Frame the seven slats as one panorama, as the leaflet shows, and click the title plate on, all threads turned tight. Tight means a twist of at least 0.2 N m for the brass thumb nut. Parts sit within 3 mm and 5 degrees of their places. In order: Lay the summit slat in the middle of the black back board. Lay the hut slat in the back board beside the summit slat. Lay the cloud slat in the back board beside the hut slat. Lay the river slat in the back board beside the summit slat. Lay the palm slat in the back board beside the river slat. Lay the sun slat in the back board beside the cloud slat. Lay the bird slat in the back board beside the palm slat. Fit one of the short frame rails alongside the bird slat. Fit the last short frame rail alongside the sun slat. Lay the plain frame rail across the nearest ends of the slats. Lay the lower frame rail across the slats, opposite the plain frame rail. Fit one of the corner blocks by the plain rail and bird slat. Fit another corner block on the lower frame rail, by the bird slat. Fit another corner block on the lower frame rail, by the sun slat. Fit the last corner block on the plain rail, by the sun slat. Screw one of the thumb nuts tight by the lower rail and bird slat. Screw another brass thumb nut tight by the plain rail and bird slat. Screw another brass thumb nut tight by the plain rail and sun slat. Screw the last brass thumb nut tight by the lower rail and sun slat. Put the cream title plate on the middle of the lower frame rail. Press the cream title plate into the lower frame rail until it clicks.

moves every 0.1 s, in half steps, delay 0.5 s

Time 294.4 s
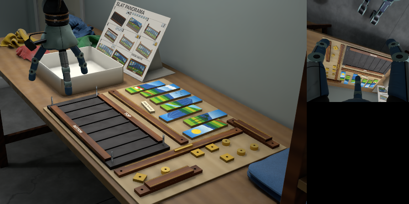C525 R444610526501600500463500593142t500418647i571541647m429541647e360538501

hold
B504501502
B514504509
B528508517
B541513525
B551516530
B555517533
B557518535
B555517534
B549515530
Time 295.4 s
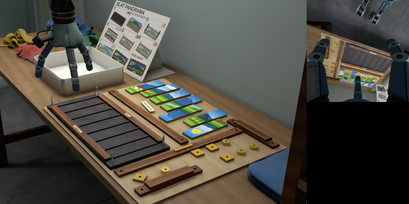C525 R449610534501600501460500592142t500418647i571541647m429541647e365538505

B538512524
B526508516
B513504508
hold
hold
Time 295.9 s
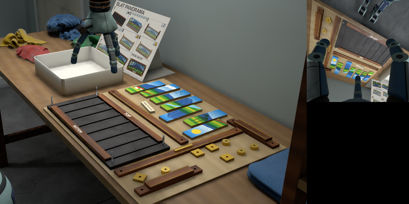C525 R468610566501600500449500586142t500418647i571541647m429541647e387538525

hold
hold
hold
hold
hold
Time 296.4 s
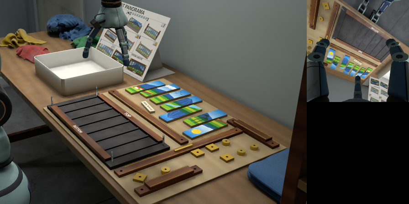C525 R473610576501600500445500584142t500418647i571541647m429541647e396538535

R515516510500518500500t500508500i493496500m507496500
R534534523500538500500t500512500i490494500m510494500
R551550533500562500500t500511500i490494500m510494500
R559558539501582498500t500509499i491495499m509495499
R561560540501594498500t500506500i491495500m509495500
R559558539501600498500t500505500i490495500m510495500
